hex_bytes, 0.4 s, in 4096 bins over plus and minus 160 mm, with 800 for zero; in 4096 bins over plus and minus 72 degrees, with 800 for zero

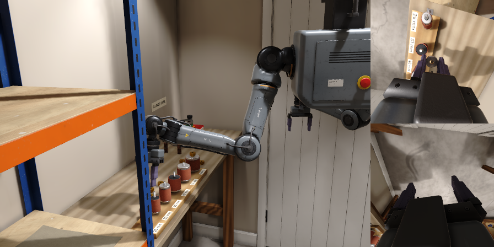R 603 563 1785, 0 100 0, 100 0 -10, 94. L -154 538 1125, -10 96 -28, -94 0 34, 31. Base. Camera 668, -1 27 96, 100 4 0

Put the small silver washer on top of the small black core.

8008008008008008000008EC69B8498337FB755C48800800800
